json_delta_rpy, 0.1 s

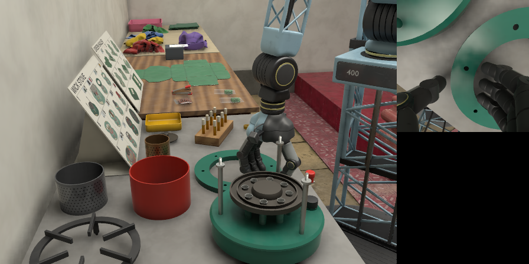R 524 -109 33, 0 0 -100, 6 -100 0, 56, tips 0 -41 176, 30 38 178, 0 38 178, -30 38 178. Base. Camera 1301 381 540, -66 -64 -39, -68 73 -3

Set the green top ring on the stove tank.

{"arm": {"position": {"x": 0.4, "y": -0.3, "z": -2.6}}}
